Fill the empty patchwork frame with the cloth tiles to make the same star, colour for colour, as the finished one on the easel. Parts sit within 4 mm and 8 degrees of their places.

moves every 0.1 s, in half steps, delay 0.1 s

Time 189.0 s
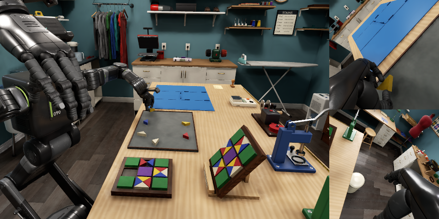C521 R456529336500600500591500458096t515488623i521606624m504606625r487607622l472604602e378533360 L481623570502600504464505407010t517472607i518437609m506456569r490459561l478460555e428570609

L601476412500560500500
L599488400499560498500e582482458
L593494394499558498500e581480452
L582498386499556498500e582476443
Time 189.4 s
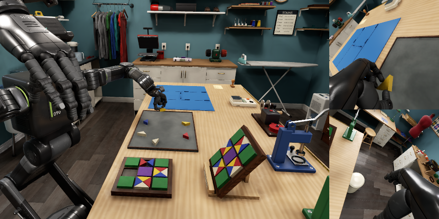C521 R456529335500600500591500458096t515488623i521606624m504606625r487607622l472604602e378533360 L499618554502600504433504426010t517472607i518437609m506456569r490459561l478460555e442567603

L573500381501554497500
L565498376499552498500
L558498372499552498500
L548500368498552501500
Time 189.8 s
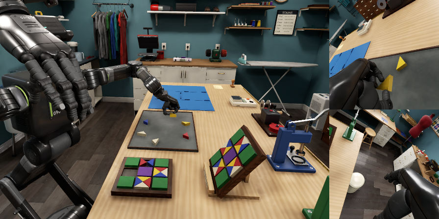C521 R456529335500600500591500458096t515488623i521606624m504606625r487607622l472604602e378533360 L514618532504600503412505454010t517472607i518437609m506456569r490459561l478460555e457563591

L537500364499552498500e559486427
L526500363499550498500e555486422
L517498363499550498500e550490422
L508500362498552501500e544496423
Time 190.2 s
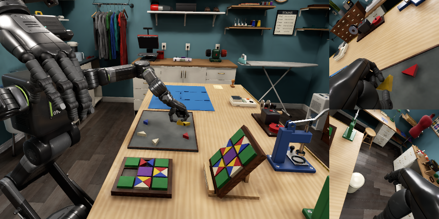C521 R456529335500600500591500458096t515488623i521606624m504606625r487607622l472604602e378532359 L523618507505600502401505486010t517472607i518437609m506456569r490459561l478460555e469561577

L500498359498554501500e539496425
L489494360497556499500e532494426
L476500364499558498500e530498421
L463500365499562498500e525502425
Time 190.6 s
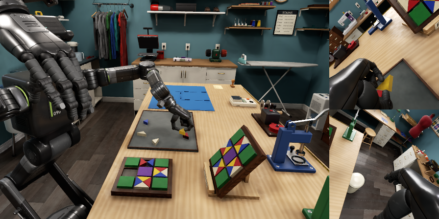C521 R456529335500600500591500458096t515488623i521606624m504606625r487607622l472604602e378533360 L523618480504600500402504520010t517472607i518437609m506456569r490459561l478460555e477560562

L454500369500564500500e521502429
L442500377498568501500e516502433
L432498384498570501500
L423498399498572501500
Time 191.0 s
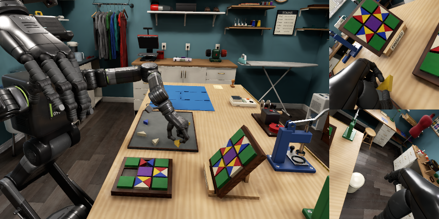C521 R456529335500600500591500458096t515488623i521606624m504606625r487607622l472604602e378533360 L516618455504600499419504559010t517472607i518437609m506456569r490459561l478460555e481560548

L419498409498574501500
L416498426498574501500
L417498439498574501500e503508463
L419498453498572501500e502508466
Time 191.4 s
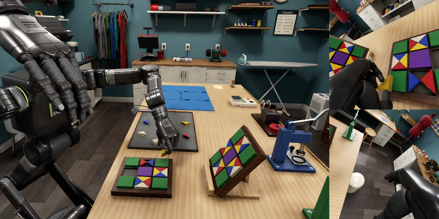C521 R456529335500600500591500458096t515488623i521606624m504606625r487607622l472604602e378533359 L501618436502600497455504589010t517472607i518437609m506456569r490459561l478460555e483561538

L426502463500568500500
L444514477500552500500
L463526486500536500500
L483522497
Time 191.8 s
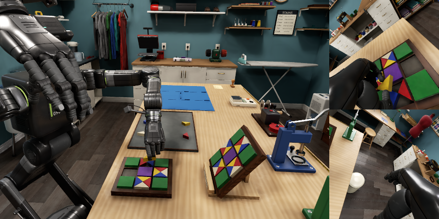C521 R456529335500600500591500458096t515488623i521606624m504606625r487607622l472604602e378533359 L487619428501600496497504600010t517472607i518437609m506456569r490459561l478460555e483564532

L494510501498506501500
hold
hold
hold
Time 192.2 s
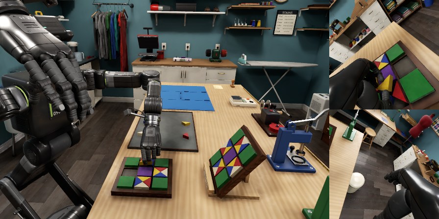C521 R456529335500600500591500458096t515488623i521606624m504606625r487607622l472604602e378533360 L485622427500600496505504600010t517472607i518437609m506456569r490459561l478460555e483567531

hold
hold
L498498505
L499498507
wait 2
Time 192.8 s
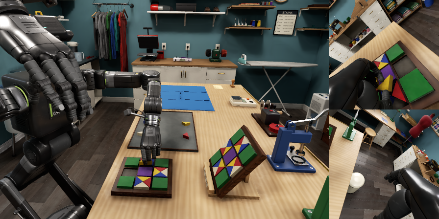C521 R456529335500600500591500458096t515488623i521606624m504606625r487607622l472604602e378533359 L485622427500600496505504600010t517472607i518437609m506456569r490459561l478460555e483567531

hold
L498494501500514500500
L500494500501528497500
L503494501501536497500
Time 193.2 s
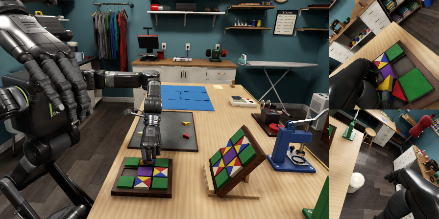C521 R456529335500600500591500458096t515488623i521606624m504606625r487607622l472604602e378533359 L485622428500600496507504600010t517472607i518437609m506456569r490459561l478460555e483567531

L503496501500534500500
L501502502500524500500
L499510503
L500516504
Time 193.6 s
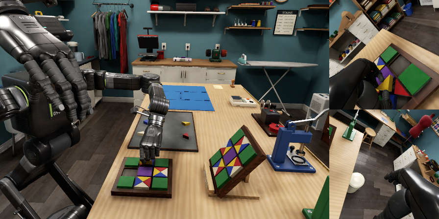C521 R456530335500600500591500458096t515488623i521606624m504606625r487607622l472604602e378533359 L486622427500600496528504596010t517472607i518437609m506456569r490459561l478460555e483571528

L500516504
L499512507
L499506512
hold
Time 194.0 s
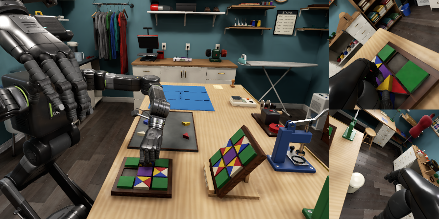C521 R456529335500600500591500458096t515488623i521606624m504606625r487607622l472604602e378533359 L486625428500600496529504596010t517472607i518437609m506456569r490459561l478460555e483573528

L501502506
L499504503
L498508501
hold
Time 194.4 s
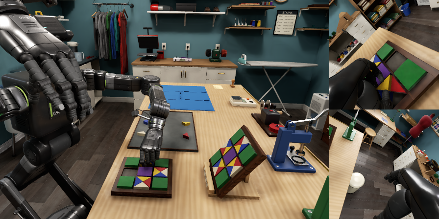C521 R456529335500600500591500458096t515488623i521606624m504606625r487607622l472604602e378533359 L486626429500600496529504596010t517472607i518437609m506456569r490459561l478460555e483573529

L499502498t500499499i501503498r500500499
Lt500499500i500501500r500500499
Lt500501500i500499500r500500501
Lt500502500i500498500r500500501
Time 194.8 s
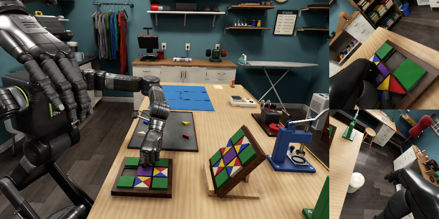C521 R456529335500600500591500458096t515488623i521606624m504606625r487607622l472604602e378533359 L486627428500600496529504596010t517472607i518436609m506456569r490459561l478460555e483574529

Lt500503500i500497500
Lt500502500i500496500m500500503r500500502l500500502
Li500498499m500500504
Lt500499499m500500504r500500502
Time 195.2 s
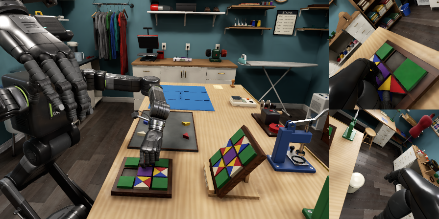C521 R456529335500600500591500458096t515488623i521606624m504606625r487607622l472604602e378533359 L486627428500600496529504596014t517474607i518433609m506456569r491459562l478460556e483574529

Lr500500502l500500501
Lm500500502l500500501
Lr500500502
Ll501501502
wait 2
L500482509500506500500t499506501i499494500e501490502
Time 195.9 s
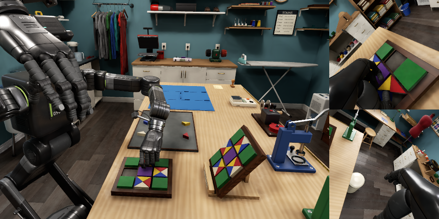C521 R456529335500600500591500458096t515488623i521606624m504606625r487607622l472604602e378533359 L486627428500600496529504596014t517473606i518433608m506456574r491459566l479461559e483574529

L500470520500516500500t499507501i499493500e501488506
L504470542500536500500t499505500i499495500e500498515
L505484564500554500500e499514518
L507496578501568502500e500520513
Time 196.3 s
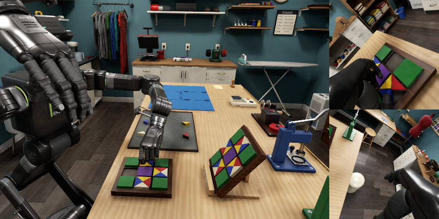C521 R456529335500600500591500458096t515488623i521606624m504606625r487607622l472604602e378533359 L486623431500600496539503592023t516480607i517426608m506456574r491459566l479461560e483572530

L507498583501574502500e499514507
L508498584501576502500e500508500
L507496583501576502500e499506494
L508498584501576502500e500500491
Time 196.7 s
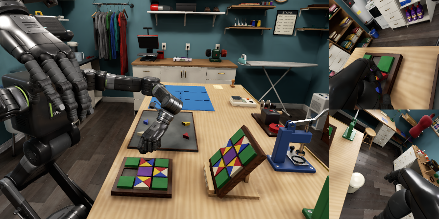C521 R456529335500600500591500458096t515488623i521606624m504606625r487607622l472604602e378533360 L487623446498600497576504565023t516480606i516426608m506456574r491459566l479461560e483575533

L508498584501578502500e500496491
L508500584502578499500e501492493
L508500584502576499500e502494495
L507498583502574499500e501492502
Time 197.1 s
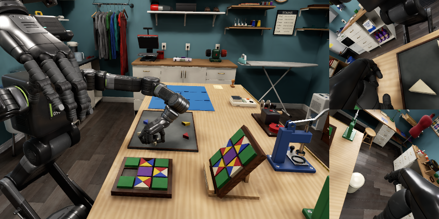C521 R456530335500600500591500458096t515488623i521606624m504606625r487607622l472604602e378533359 L489623462496600498598504521023t516480606i516426608m506456574r491459566l479461560e483575533

L507500578503570501500e502474504
L506508561502554499500e503468503
L504514542504538498500e502470499
L501512522502520499500e501486497
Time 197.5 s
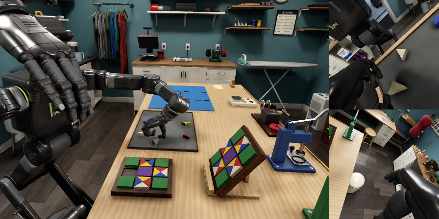C521 R456529335500600500591500458096t515488623i521606624m504606625r487607622l472604602e378533359 L490623476496600500597504477023t516480606i516426608m506456574r491459566l479461560e483571534

L500504509e500492496
hold
hold
hold
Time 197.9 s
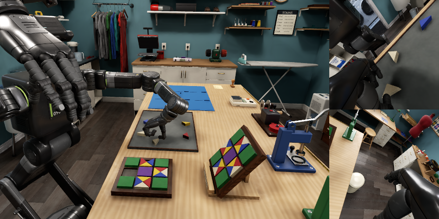C521 R456529335500600500591500458096t515488623i521606624m504606625r487607622l472604602e378533360 L490625478496600501595504468023t516480606i516426608m506456574r491459566l479461560e483569534

L499508503
L499518503
L497522503
L497520503
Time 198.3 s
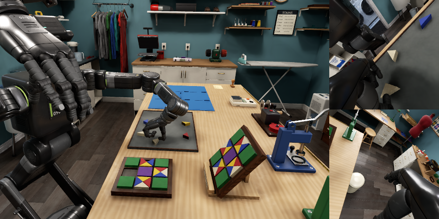C521 R456529335500600500591500458096t515488623i521606624m504606625r487607622l472604602e378533359 L490627478496600502595504469023t516480606i516426608m506456574r491459566l479461560e483570534

L499514503500498500500t500497500i500503499m500500499r499500499l500500499
L499510503t500498500i500502500m499500500r499500500l500501500
Lt501495500i501505500m499500500l500501500
Li501505500m500500501l500500501
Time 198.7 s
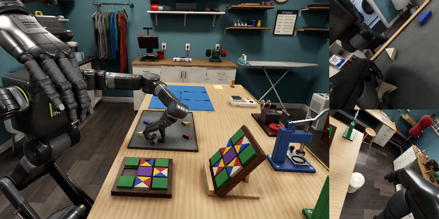C521 R456529335500600500591500458096t515488623i521606624m504606625r487607622l472604602e378533359 L490630478496600502595505469020t516478606i517428607m506456574r490460566l479461559e483572534

Li501505500l500499500
Lt500498500i500505500
Lt500498500i500505500
Lt500498500i500505500
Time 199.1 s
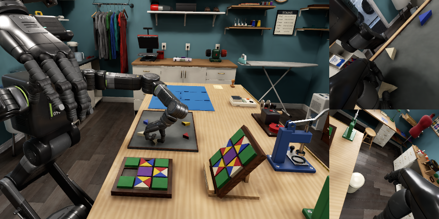C521 R456529335500600500591500458096t515488623i521606624m504606625r487607622l472604602e378533359 L490630478496600502595505469013t517474606i518435608m506457575r490459566l478461560e483572534

Lt500497500i500502500
Lt500499499i500502499m500500499r500500499
Lm500500497r500500497l501500498
Lt501498499i501504499
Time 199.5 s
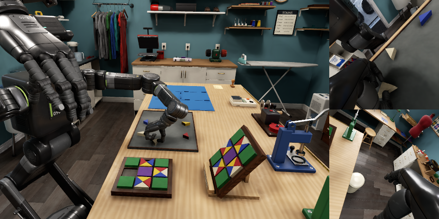C521 R456529335500600500591500458096t515488623i521606624m504606625r487607622l472604602e378533359 L490630478496600502595504469011t517473606i518436608m506457574r490459566l478461559e483572534

L499496503m500500497r500500497l500500497
L499490503t500498499m500500497r500500497
L498474501500498500500
L498456495500490500500
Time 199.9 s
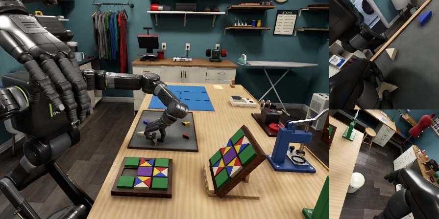C521 R456529335500600500591500458096t515488623i521606624m504606625r487607622l472604602e378533359 L490629478496600502595505469011t518472607i518436609m506456570r490460562l478461556e483571534

L496450477500468500500m500500499r500499499l501499499
L494454459500448500500e499482503
L491466447500432500500e499486507
L491476442500426500500e498490514
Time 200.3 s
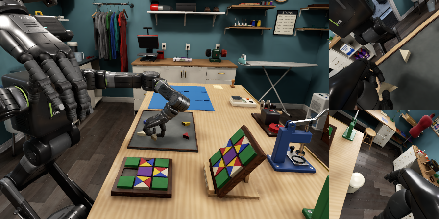C521 R456529335500600500591500458096t515488623i521606624m504606625r487607622l472604602e378533359 L490621473496600501600504492011t518472607i518436609m506456569r490459561l479460555e483569535

L491486442500424500500e499498518
L491490442497424499500e499498522
L491494442497424499500e499498527
L491494442497424499500e497496528
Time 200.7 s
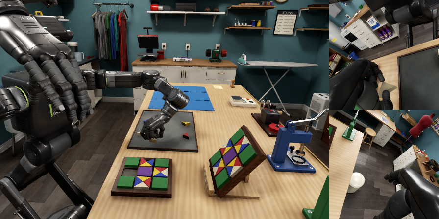C521 R456530335500600500591500458096t515488623i521606624m504606625r487607622l472604602e378533359 L488618461496600499591504541011t517472607i518436609m506456569r490459561l479460555e483567537

L491498442497422499500e498494525
L491498442497422499500e498488519
L490500443499424498500e498480514
L490498443499424498500e498472505
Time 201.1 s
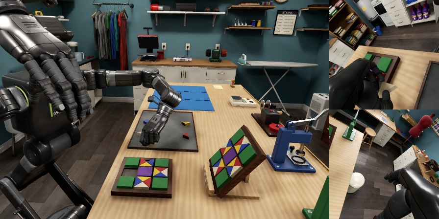C521 R456529335500600500591500458096t515488623i521606624m504606625r487607622l472604602e378533360 L487618450497600497560504580011t517472607i518436609m506456569r490459561l479460555e483566542

L490504443499426498500e498462496
L490506445497430499500e498454481
L492516458497446499500e498460477
L494522472497462499500
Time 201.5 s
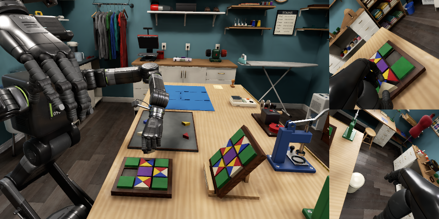C521 R456529335500600500591500458096t515488623i521606624m504606625r487607622l472604602e378533360 L486619439499600496517504598011t517472607i518436609m506456569r490459561l479460555e482559541

L497518488
hold
hold
hold
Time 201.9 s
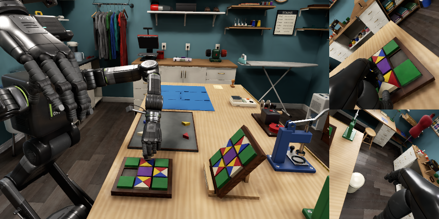C521 R456530335500600500591500458096t515488623i521606624m504606625r487607622l472604602e378533359 L485622436500600496506504600011t517472607i518436609m506456569r490459561l479460555e482556538

hold
L499506503498500501500
L499512503
L500516504497500499500
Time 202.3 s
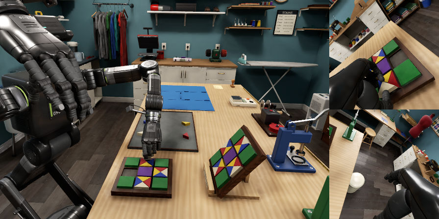C521 R456529335500600500591500458096t515488623i521606624m504606625r487607622l472604602e378533359 L485623436500600495506505600011t517472607i518436609m506456569r490459561l479460555e482556538

L499514503
L499512498
L499508492
hold
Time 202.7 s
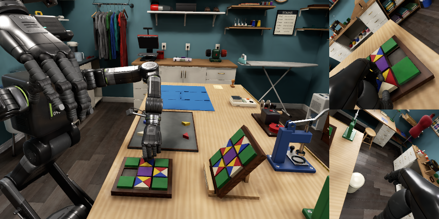C521 R456529335500600500591500458096t515488623i521606624m504606625r487607622l472604602e378533359 L485626436500600494506506600011t517472607i518436609m506456569r490459561l479460555e483558538

L499502498
L499504503
L499506503
L498504505
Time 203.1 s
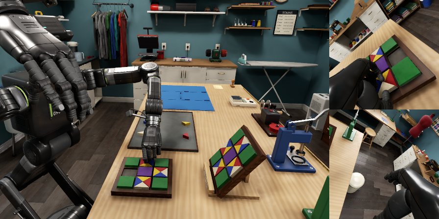C521 R456529335500600500591500458096t515488623i521606624m504606625r487607622l472604602e378533359 L485627435500600494506506600011t517472607i518436609m506456569r490459561l479460555e483558536

Lt500499499i500503498
Lt500499500i500501500
L500498504t500501500i500499500
Lt500502500
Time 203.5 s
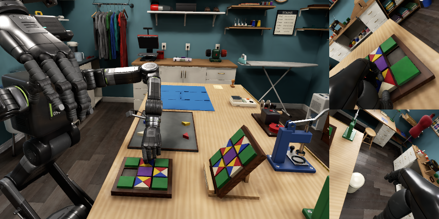C521 R456529335500600500591500458096t515488623i521606624m504606625r487607622l472604602e378533359 L485627435500600494506506600011t517472607i518436609m506456569r490459561l479460555e483559537

Lt500503500i500497500
Lt500501500i500496500m500500501r500500501l500500501
hold
hold
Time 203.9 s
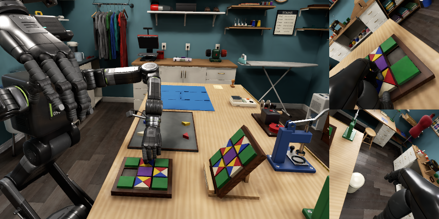C521 R456529335500600500591500458096t515488623i521606624m504606625r487607622l472604602e378533359 L485627435500600494506506600015t517475607i518432608m506457569r490459561l479460556e483559537

Lm500500502r500501501l500501501
Lm500500503r500500502l500500501
Li500501499m500500503r500500502l500500502
Lm500500503r500500502
L501490506500498500500t499505500i499495499r500500502
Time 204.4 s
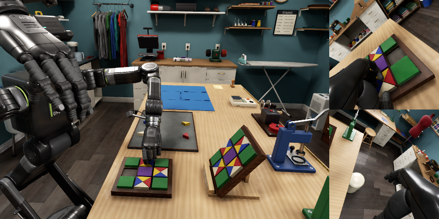C521 R456529335500600500591500458096t515488623i521606624m504606625r487607622l472604602e378533359 L485627435500600494506506600015t517474607i518432608m506457573r490459564l478460558e483559537

L505476511500492500500t499506500i499494500l501500501
L520470528500480500500i499495500r500500502e494466525
L537476551500460500500l500501501
L550488572500444500500l500501501
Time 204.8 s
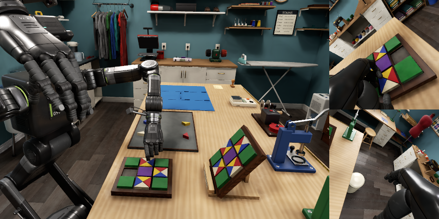C521 R456530335500600500591500458096t515488623i521606624m504606625r487607622l472604602e378533359 L488624438501600495498505600023t517480607i517426608m506457574r490459566l479460559e482556539

L560494583500434500500
L563498586500432500500
L563498586500430500500
L563498586500428500500
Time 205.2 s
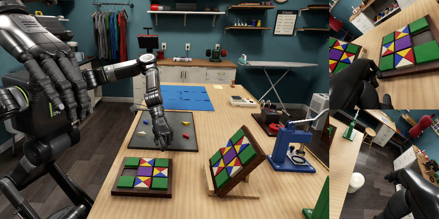C521 R456529335500600500591500458096t515488623i521606624m504606625r487607622l472604602e378533360 L499623454503600495457505590024t517480607i517426608m506457574r490459566l478461560e479549550

L563496586500430500500e487508548
L563498586500430500500e488504536
L565498585500430500500e490502526
L563498586500430500500
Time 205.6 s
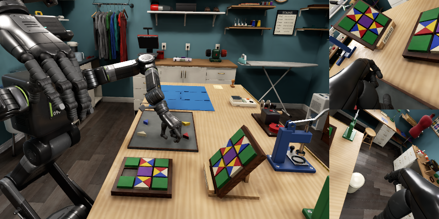C521 R456529335500600500591500458096t515488623i521606624m504606625r487607622l472604602e378533360 L511623470504600497421506561024t517480607i517426608m506457574r490459566l478461560e476551560

L563498586501430502500
L563498586501430502500
L561498580502434499500e498500505
L550502567502444499500e501498497
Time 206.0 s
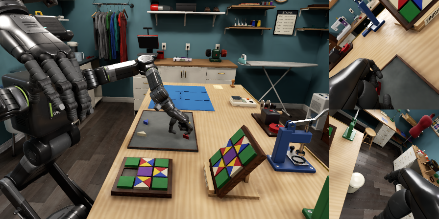C521 R456529335500600500591500458096t515488623i521606624m504606625r487607622l472604602e378533360 L523623486504600499402504520024t517480607i517426608m506457574r490459566l478461560e475552565

L535512548502460499500
L520516528500476500500
hold
hold
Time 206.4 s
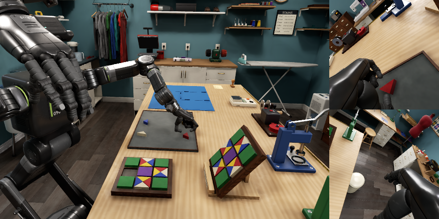C521 R456529335500600500591500458096t515488623i521606624m504606625r487607622l472604602e378533360 L530625494505600500400505495024t517480607i517426608m506457574r490459566l478461560e475553564

hold
hold
hold
L497498499
hold
L497498499
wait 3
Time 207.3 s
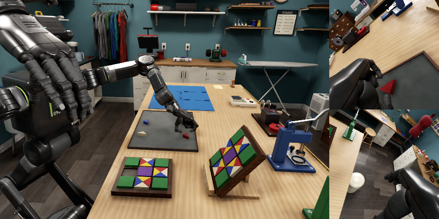C521 R456529335500600500591500458096t515488623i521606624m504606625r487607622l472604602e378533360 L530625494505600500400505495024t517480607i517426608m506457574r490459566l478461560e475553564

L497506503
L497514503500498500500
L497522503
L499520503t500498500i500502500
L499514503t500497499i500502499m500500499r500500499l500500499
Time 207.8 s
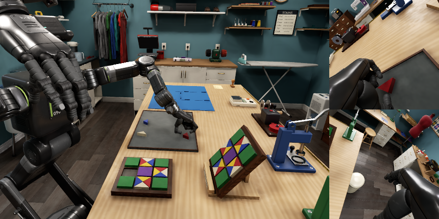C521 R456529335500600500591500458096t515488623i521606624m504606625r487607622l472604602e378533360 L530628494505600500400505494024t517480607i517426608m506457574r490459566l478461560e476554564

L498508501t500498500i500502500m500500501l501500500
Lt501496500i501505500m500500501
hold
Lt500497500i500505500
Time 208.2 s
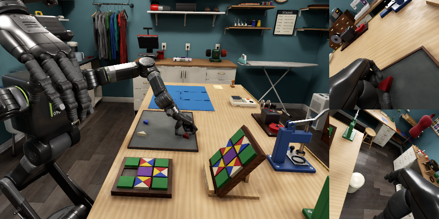C521 R456529335500600500591500458096t515488623i521606624m504606625r487607622l472604602e378533360 L530630494505600500400505494019t517477607i517429607m506457575r490459566l479461559e476556563

Lt500498500i500505501
Lt500498500
Lt501497500i501505500
Lt500497500i500501500
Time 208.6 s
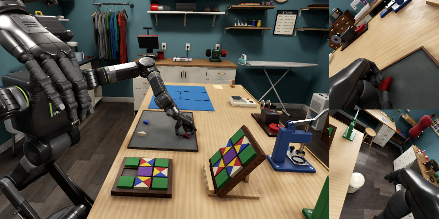C521 R456529335500600500591500458096t515488623i521606624m504606625r487607622l472604602e378533360 L530630494505600500400505494012t517474607i517435608m506457575r490459566l479461559e476556563

Lt500500499i501502499m500500499
Lt500499499i501503498m500500497r500500498l500500498
Lt500498499i500504498r500500497
L499496503m500500497r500500497l500500497
